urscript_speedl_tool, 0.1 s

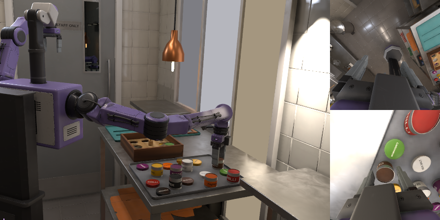R 261 516 1302, 0 100 0, -54 0 -84, 64. L -654 89 1825, 0 100 0, 93 0 -36, 94. Base. Camera 561, 1 22 97, 100 -4 0

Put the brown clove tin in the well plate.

speedl(in_tool([0.000, 0.000, 0.000, 0.00, 0.00, 0.00]), a=5) # right
rq_move(147) # right
speedl(in_tool([0.000, 0.000, 0.000, 0.00, 0.00, 0.00]), a=5) # left
rq_move(0) # left
set_base([0.000, 0.000, 0.00])
